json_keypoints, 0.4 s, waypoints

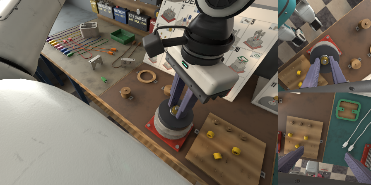R 362 -202 992, 0 0 -100, 0 -100 0, 128. L 338 79 964, 0 0 -100, 53 85 0, 29. Base. Camera 130 47 1253, 50 39 -77, 61 -79 0
{"right": {"points": [362.2, -202.3, 1112.2, 362.1, -128.3, 992.2, 362.1, -276.3, 992.2]}, "left": {"points": [337.3, 79.4, 1084.2, 350.8, 100.2, 964.2, 324.8, 58.3, 964.2]}, "base": [0.0, 0.0, 0.000]}

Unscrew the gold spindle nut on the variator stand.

{"left": {"points": [337.3, 79.4, 1084.3, 344.4, 92.2, 964.3, 331.1, 66.2, 964.3]}}
